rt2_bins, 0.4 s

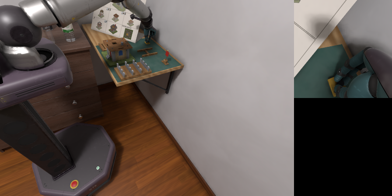R 772 211 815, 0 0 -100, 88 47 0, 4, tips 15 35 124, 24 53 125, 6 55 125, -10 40 61, -21 40 56. Base. Camera 68 -573 1293, 48 49 -73, 77 -63 9

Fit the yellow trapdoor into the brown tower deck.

0 102 124 171 128 128 128 255 128 127 128 128 128 128 128 128 128 128 128 128 128 128 127 128 128 128
